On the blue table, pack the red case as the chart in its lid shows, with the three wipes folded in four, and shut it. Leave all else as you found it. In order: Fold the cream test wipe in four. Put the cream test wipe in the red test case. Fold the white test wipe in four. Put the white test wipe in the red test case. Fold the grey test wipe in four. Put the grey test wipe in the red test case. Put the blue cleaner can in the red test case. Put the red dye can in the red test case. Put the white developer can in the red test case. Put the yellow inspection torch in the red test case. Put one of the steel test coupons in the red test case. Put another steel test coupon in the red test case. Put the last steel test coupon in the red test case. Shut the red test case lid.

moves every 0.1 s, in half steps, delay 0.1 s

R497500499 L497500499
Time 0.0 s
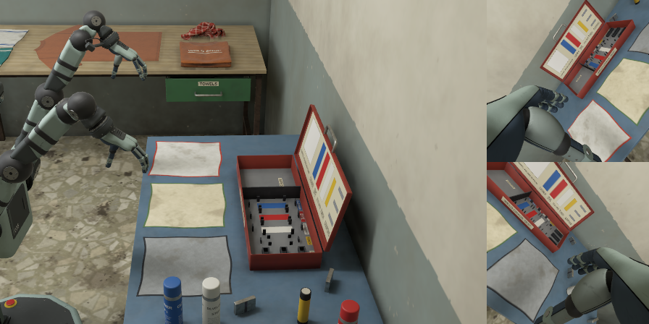C531 R428700575500600500600500498081t513490603i518589604m503590605r489590602e352704576 L412685687499600500400499502081t513510603i518411604m503411605r489410602e347699677

B504503502
B515509509
B528518516
B538525522
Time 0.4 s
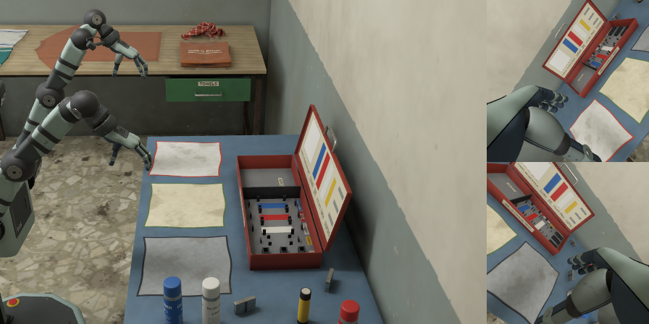C531 R432699579501600500600499499081t513490603i518589604m503590605r489590602e356704579 L413684690500600501400500501081t513510603i518411604m503411605r489410602e349699679

B543528524
B542527524
B535522520
B523515514
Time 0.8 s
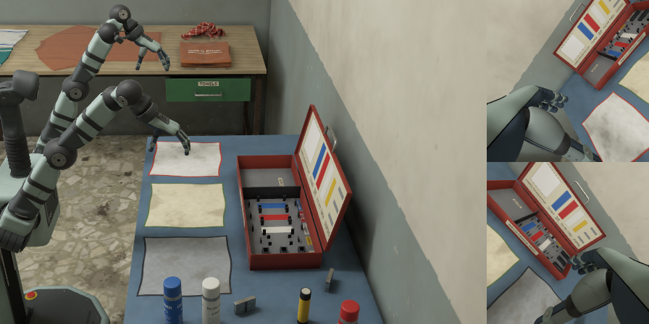C531 R455700603500600499600500507081t513490603i518589604m503590605r489590602e377704594 L429685712499600500400499493081t513510603i518411604m503411605r489410602e363699694

B510506506
L489494490
hold
hold
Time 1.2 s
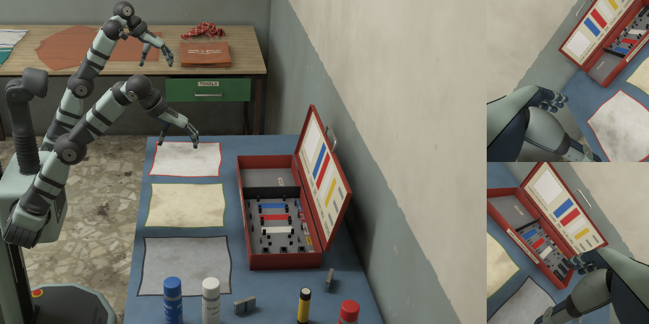C531 R458699607501600500600499508081t513490603i518589604m503590605r489590602e383704600 L430684715499600500400500492081t513510603i518411604m503411605r489410602e367699699

hold
hold
hold
hold
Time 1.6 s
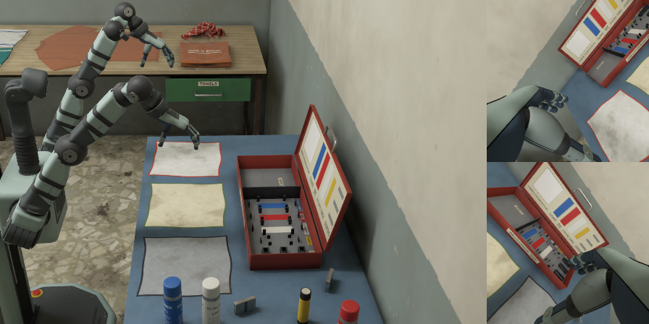C531 R459700607500600499600500508081t513490603i518589604m503590605r489590602e383704600 L431685716499600500400499492081t513510603i518411604m503411605r489410602e367699700

hold
hold
R491506504t500502501i500498501m500498500r500498500 L498512486t500499501i500502501m500502500r500502500
R482514508500498500500t500505501i500495501m500495500r500495500 L498524472500502500500t500495501i500505501m500505500r500505500
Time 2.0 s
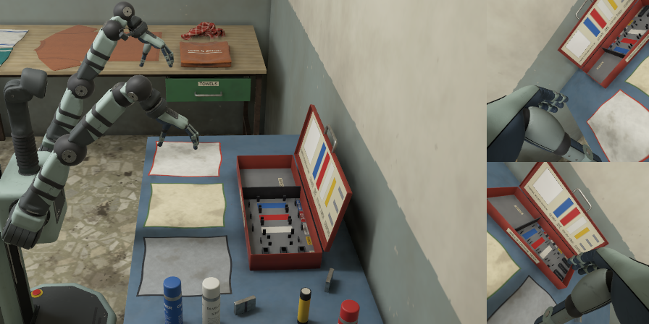C531 R459700607500600500600500508081t513490603i518589604m503590605r489590602e383704600 L431685715499600500400499492081t513510603i518411604m503411605r489410602e367699700

R475518507t500508501i500492501m500492500r500492500 L492530464t500492501i500508501m500508500r500508500
R475520507500498500500t500510500i500490500m500490500r500490500 L494534463500502500500t500490501i500510500m500510500r500510500
R476522511500498500500t500511500i500490500m500489500r500489500 L497536464500502500500t500489500i500510500m500511500r500511500
R477526513500498500500t500511500i500490500m500488500r500489500 L498540463500504500500t500489500i500510500m500512500r500511500e484496490
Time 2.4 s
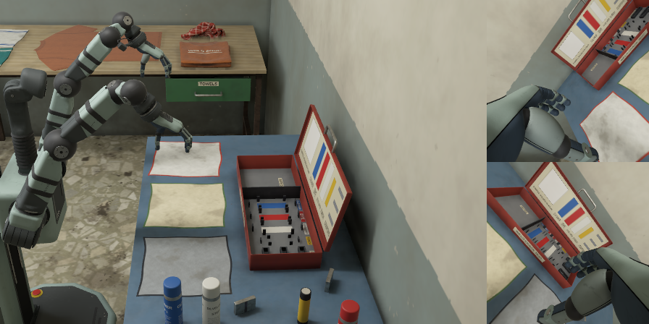C531 R454704609500600500600500510068t513499604i518579605m503580605r490580602e377700600 L430692708499600500400499493068t513501605i518421605m503420605r490420602e358695694

R476530511500498500500t500511500i500489500m500488500r500489500 L498542461t500489500i500511500m500512500r500511500e499500494
R474532510500496500500t500511500i500489500m500488500r500489500 L499546459500502500500t500489500i500511500m500512500r500511500e501500506
R472534511t500509500i500496500m500498500r500495500 L497550460500502500500t500490500i500504500m500502500r500506500e495498533
R473536513500498500500t500499500m500499500r500499500e477490440 L497552460500502500500t500501500m500501500r500501500e488500556
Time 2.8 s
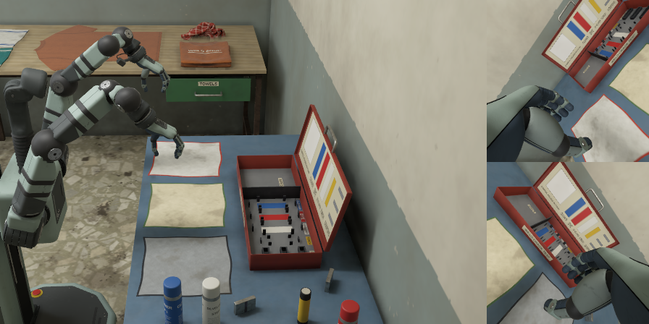C531 R449711612500600499599500512041t513512604i518566605m503566605r490567602e371697593 L430702699499600500400499496042t513488605i518434605m503434605r490433602e355694693

R474538514500496500500t499500500i500498500m500498500r500498500 L496554462500504500500t499500500i500502500m500502500r500501500e484504571
R474540514t500502500m500498500 L493552461t500498500m500502500r500502500e486508570
R475542514503496501500t501518497i500490499m500495499 L495552460499504498500t501482497i500510499m500505499r500503500e492508559
R476546511t500501500i500499500m500499500 L498556461t500499500i500501500m500501500r500501500
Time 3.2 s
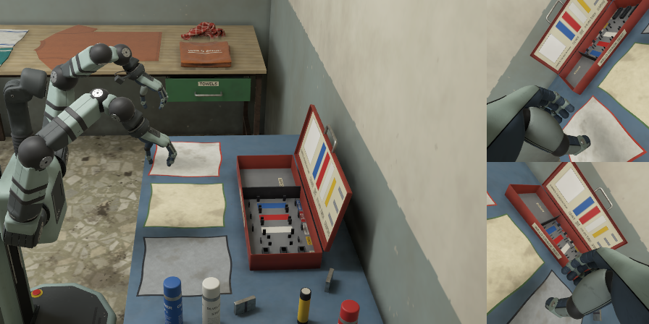C531 R444720615500600499599500514038t512514604i518564605m503565605r490565602e367696580 L430714691499600500400499498038t512486605i518436605m503435605r490435602e352695707

R478548510500496500500t500499500m500499500 L499560465500504500500t500502500m500501500r500501500
R478550510500496500500 L498562468500504500500
R479550512 L498560472499504498500
R480552509500496500500 L499560474t500501500
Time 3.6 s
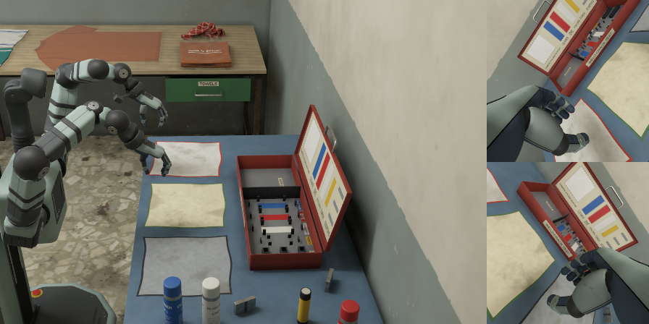C531 R439731617500600500599500517034t513516604i518563605m503563605r490564602e367697570 L430728683500600501400500501035t513484604i518437605m503437605r490436602e352698717

R484552508500496500500t500499500 L498560477498504501500
R485554507500496500500 L499562478
R485554507501496502500 L499562483500504500500
R485552507 L498560486500504500500
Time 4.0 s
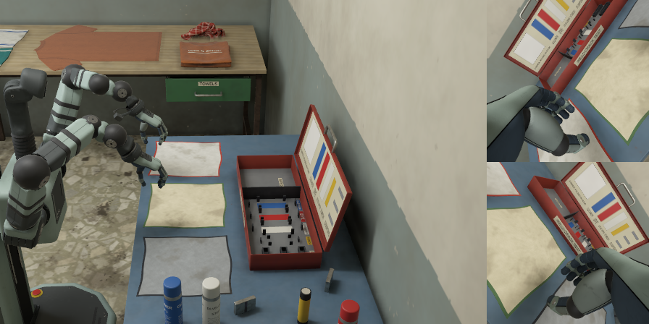C531 R436744619500600499598500520035t512516604i518563605m503563605r490564602e369700563 L430742678500600500400500503035t513485604i518437605m503437605r490436602e356701723

R489552505500498500500e527520477 L499560487500504500500
R491550504500496500500e536526477 L498556490
R492550502e529522482 L498556492500502500500
R493550503 L499554494
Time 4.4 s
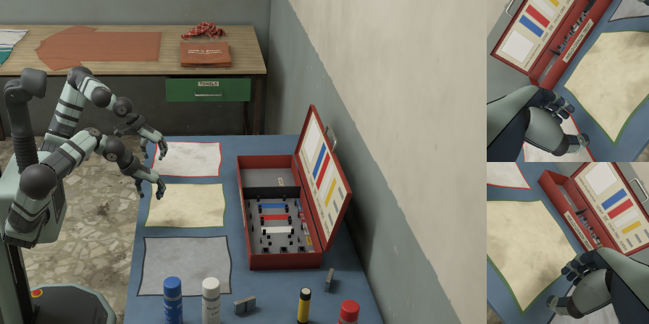C531 R434755620500600500598500522035t512516604i518563605m503563605r490564602e374704558 L430755676500600500400500506035t513485604i518437605m503437605r490436602e360704726

R493550503 L500552496
R495550503 L500550496e526516508
R495548503 L500546496
R496546502 L501544497
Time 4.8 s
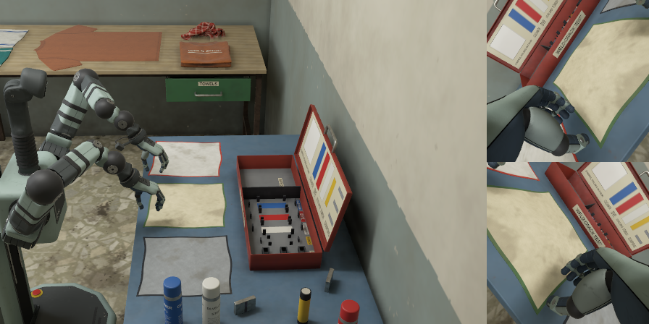C531 R433767621500600500598500522035t512516604i518563605m503563605r490564602e378707557 L430767675500600500400500506035t513485604i518437605m503437605r490436602e364707728

R496542500 L500540500
R496538500 L500536500
R498522501 L497522499
L497506499
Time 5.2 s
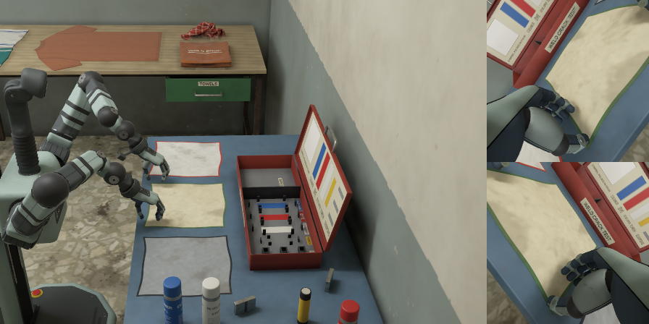C531 R433776621500600500598500522035t512516604i518563605m503563605r490564602e381709557 L430776674500600500400500506035t513485604i518437605m503437605r490436602e368709729

R497498499
hold
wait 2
R498498501 L498498501
hold
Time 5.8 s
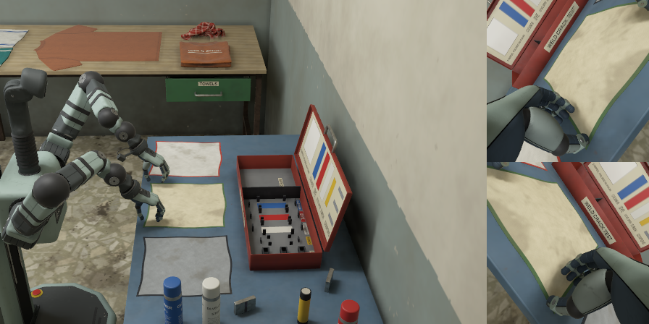C531 R433776621500600500598500522035t512516604i518563605m503563605r490564602e382709557 L430776674500600500400500506035t513485604i518437605m503437605r490436602e368710729

hold
R497498499
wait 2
R498502501 L497502499
R500512500 L499510498
R500518500502500499500 L501518497499500498500
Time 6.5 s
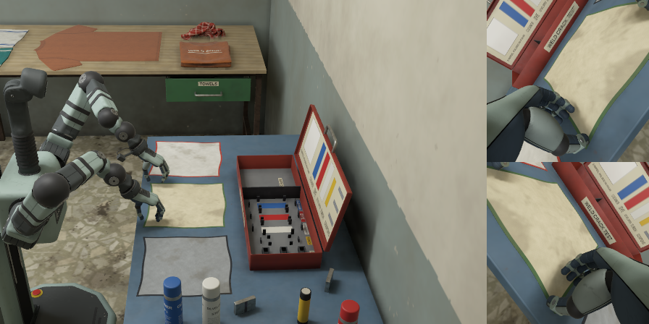C531 R433776621500600500598500522035t512516604i518563605m503563605r490564602e382709557 L430776674500600500400500506035t513485604i518437605m503437605r490436602e368710729

R500520500 L500520496
R498516501 L498516496
R497510499 L497508499
R497508499 L498504501
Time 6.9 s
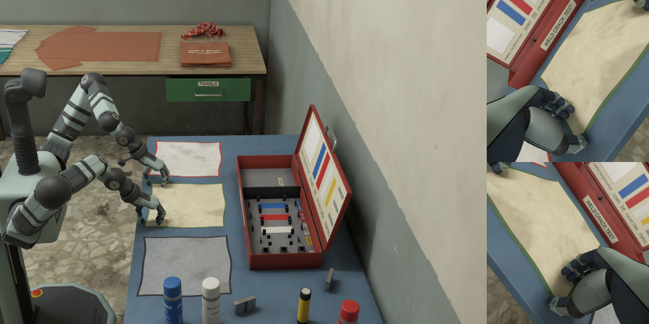C531 R433779621501600501598499522035t512516604i517563605m503563605r490564602e383710557 L430780674500600500400500506035t513485604i518437605m503437605r490436602e370710729

R497504499 L500504500
L500506500
hold
Rm500500501 L498504501
R498502501 L498502501
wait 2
Rm500501501
hold
Lt500499501
R497504499
hold
Rt500503500i500496500m500496500r500496500 Lt500496500i500504500m500503500r500504500
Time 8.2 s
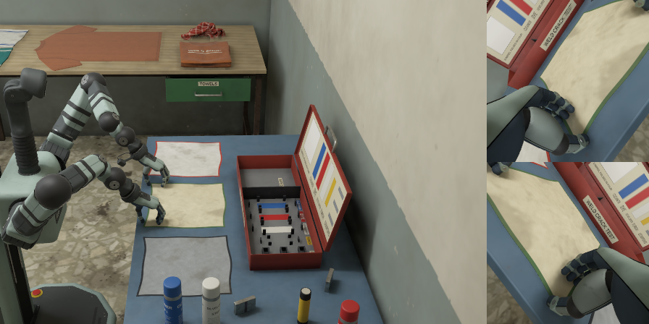C531 R433779621501600501598499522035t512516604i518563605m503563605r490564602e383710557 L430780674500600500400501506035t512485605i518437605m503437605r490436602e370711729

Rt500504500i500495500m500495500r500495500 Lt500493499i500505500m500505500r500505500
R497502499t500504500i500495500m500495500r500495500 Li500505500r500505500
Rt500504500i500494500m500495500r500495500 L500502500t500493499i500506500m500505500r500505500
Rt500503500i500494500m500495500r500495500 Lt500495500i500506500m500505500r500505500
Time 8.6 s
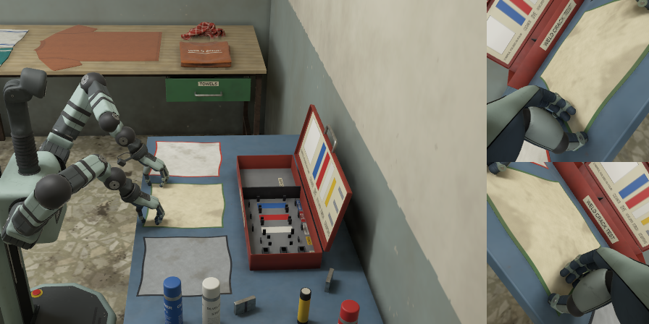C531 R433779621501600501598499522027t513519604i518559605m503559605r490559602e383710557 L430780674500600500400500506027t512481605i518441605m504441605r490441602e370711729

Rt500503500i500494500m500495500r500495500 Lt500496500i500506500m500505500r500505500
R497504499t500504500i500494500m500495500r500495500 Lt500496500i500506500m500505500r500505500
Ri500494500m500495500r500495500 Lt500496500i500506500m500505500r500505500
R497502499t500504500i500493499m500495500r500495500 Lt500495500i500507500m500505500r500505500
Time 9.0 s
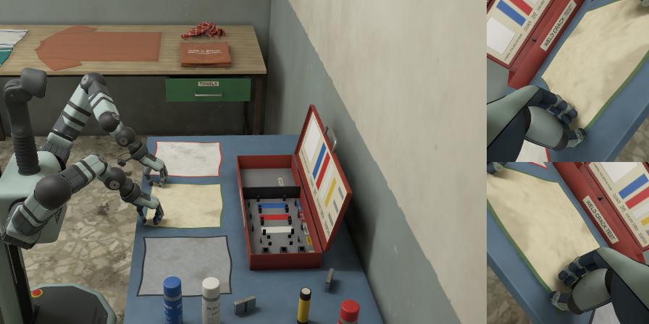C531 R433779621501600501598499522018t513523604i518553606m503553605r490553602e383710557 L430780674501600500400501506016t512476605i518447606m504447605r490447602e370711728

Rt500504500i500493499m500495500r500494500 Lt500495500i500507499m500505500r500505500
Rt500504500i500493500m500495500r500494500 L496504502t500495500i500508499m500505500r500505500
R499504498t500505500m500495500r500494500 Lt500495500i500508499m500505500r500505500
Rt500505500i500495500m500494500r500494500 L499502503t500494500i500507499m500505500r500505500
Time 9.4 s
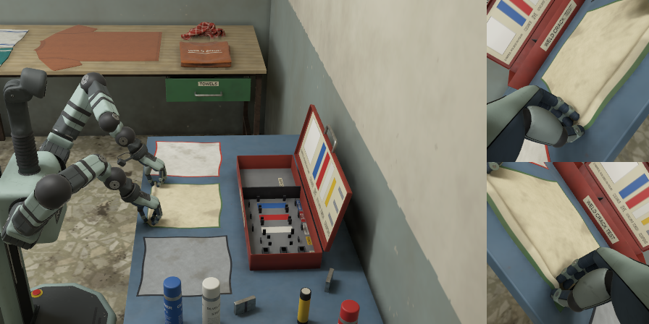C531 R433779621501600501598499522008t513526605i518546606m503548606r490547602e383710557 L430780674501600500400501506007t513472605i518453606m504453605r490453602e370711729

Rt499505500i500493498m500494500r500494500 Lt500493500i499505499m500505500r500506500
R497504497t499506500m500499500r500494500 Lt500497499i499502499m500506500r500506500
R497504497t499507499 L498504501m500506500
Rt499510497i499495498m501496498 Lt500487496i499509497m500502498
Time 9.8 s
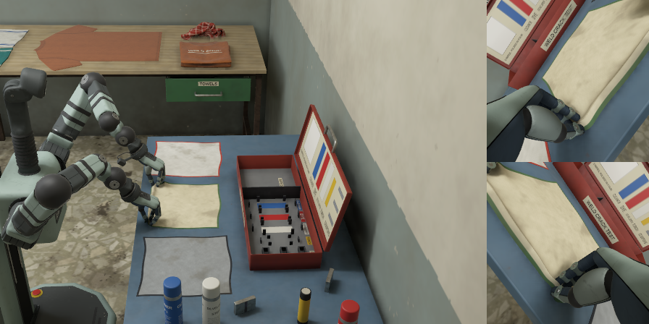C531 R433779621501600501598499522001t514529605i518541605m503545606r489540603e383710557 L430780674501600500400501506002t513471606i518454607m503459606r489460603e370711729

R499502498t501523490i498487494m501491496 L499502503t502473489i498517493m500504496
Rt503534481i497480489m501488494 Lt505463480i498524488m501507494
R499502498t504536478i497478487m501489494 Lt505463478i496524487m501509494r500501500
Li493522488
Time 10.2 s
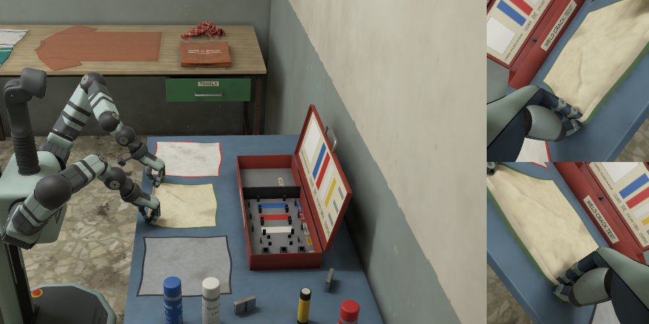C531 R433779621500600501598500522000t514531605i517542605m504540604r490538603e383710557 L431780674501600500400501506000t513463604i521456606m503462603r490461602e370711729

Rm501492496 Li495524487
R499504498t504535479i497477487
hold
Ri496476487
R498502496 L499504503
Rt504536479
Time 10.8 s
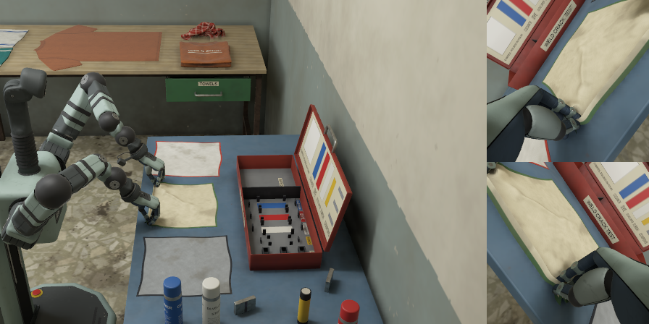C531 R433779621500600501598499522000t514532604i518543606m503538603r490538603e383710557 L430780673501600499400501506000t512462604i519455606m504461603r490462602e370711729

Rm502493496
R499504498 L499502503
hold
Ri496476486
hold
R498502496t504536478
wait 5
R501494497 L499496503
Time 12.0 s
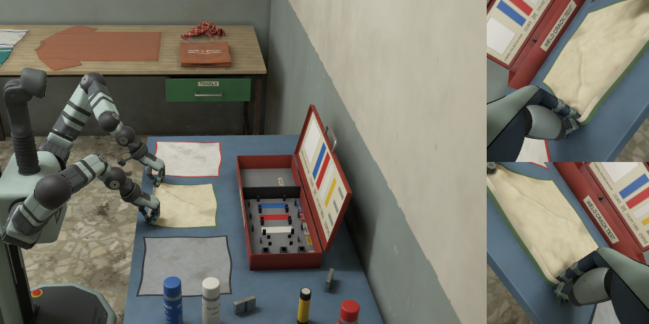C531 R433779621500600501598500522000t514532604i518543606m503538603r490538603e383710557 L430780673501600499400501506000t512462604i519455606m504461603r490462602e370710729

R503486497 L502486504
R504480498 L503480503
R504476498 L503478503
R505476497497502499500 L505476502501498502500
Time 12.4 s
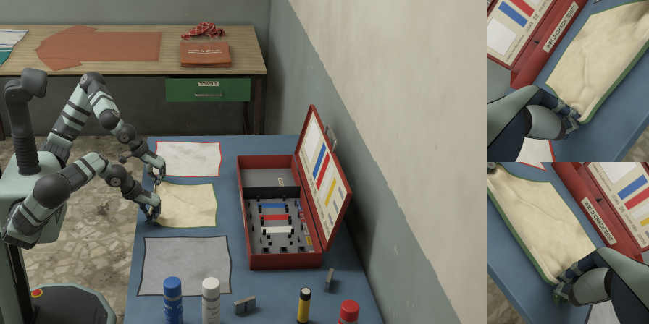C531 R434776621500600501598500522000t514532604i518542606m503537603r490538603e382710557 L431777674500600500400500506000t512462604i519455606m504461603r490462602e369710728

R507476497 L506476504
R510476498 L508478503
R513474499499500503500 L510478502
R514474498 L512474503501500502500
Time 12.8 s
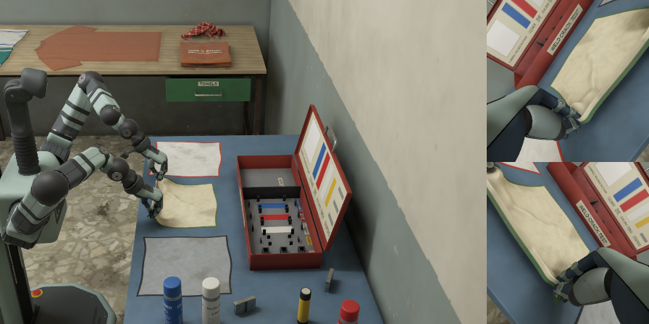C531 R436771621500600500598500521000t514532604i518542606m503537603r490538603e381708558 L433772674499600500400499505000t512462604i519455606m504461603r490462602e368709727

R516474497499500503500 L513474505502500504500
R521474497499500503500 L515476504502500504500
R522472496499500503500 L520476504502500504500
R525476497497500503500 L521478503502500504500
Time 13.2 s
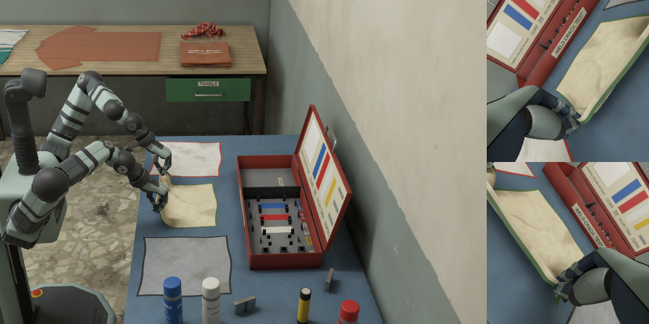C531 R440765621497600499598503522000t514532604i518542606m503537603r490538603e381707560 L437767674497600500400497506000t512462604i519455606m504461603r490462602e369707725

R525478497497502503500 L522482505500500504500
R528482498500502504500 L525484506500500504500
R530484497500500504500 L525486506502500504500
R533486496497500503500 L529486504503498505500
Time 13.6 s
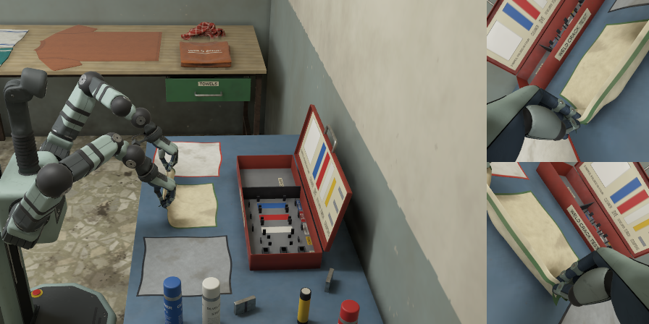C531 R446761622494600499598506521000t514532604i518543606m503537603r490538603e382706564 L442763674494600500400494506000t512462604i519455606m504461603r490462602e371707722

R534488497497500503500 L530488504501498506500
R536490497498500505500 L531492505500500504500
R534494497498500505500 L529496506502500504500
R534500497 L529500506502500504500
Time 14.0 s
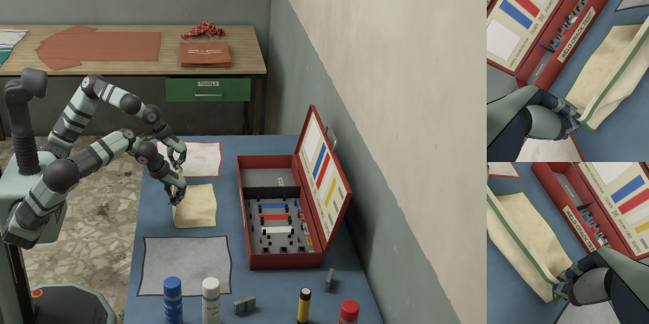C531 R454759622490599498597510522000t514532604i518543606m503537603r490538603e385707570 L449761674490599500401490506000t513462604i519455606m504461603r490462602e374707716

R534504497499502503500 L529504504500500504500
R534506497500502504500t505534479 L531506505502500504500
R534510497498500505500 L531510505502500504500
R531512496 L527512505502500504500
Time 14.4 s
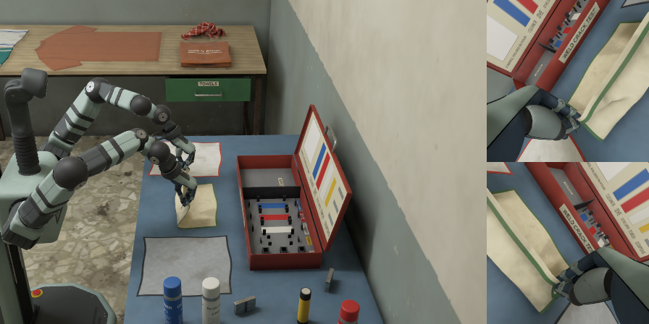C531 R461760622487599497597514521000t513535604i519543606m504534601r490538603e389708576 L456762675487599501401487506000t513462604i519455606m504461603r490462602e379708711

R529512496499500503500 L524512504500500504500
R524514495 L522512505500498504500
R522514496499500503500 L520514506502498504500
R522516496 L518514505
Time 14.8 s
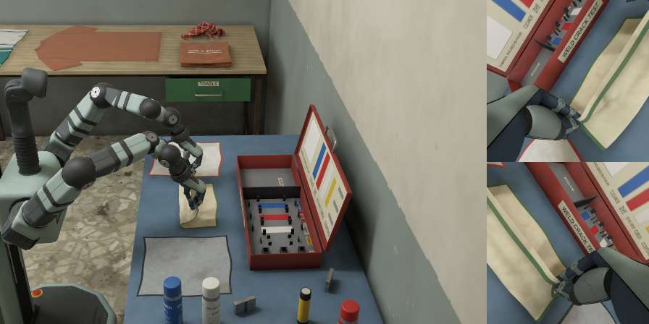C531 R467764622484599496596516521000t513535604i519543606m504534601r490538603e394711581 L462765675483599501402483506000t513462604i519455606m504461603r490462602e383711706

R521516497499502503500 L516516506501500502500
R518518496 L516516506502500504500
R516518497498500501500 L513516505
R515518495498500501500 L511518504501500502500
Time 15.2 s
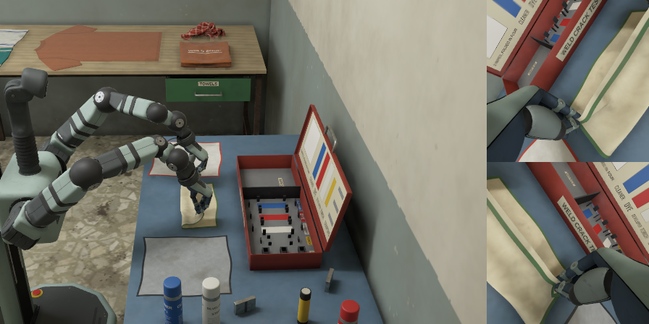C531 R472768623482598496596519521000t513535604i519543606m504534601r490538603e397714584 L466769675481598501402481506000t513462604i519455606m504461603r490462602e387713703

R514518496499500503500 L510516507499500503500
R511518495 L510516507
R509514496498502501500 L509514505501500502500
R504508494498502501500
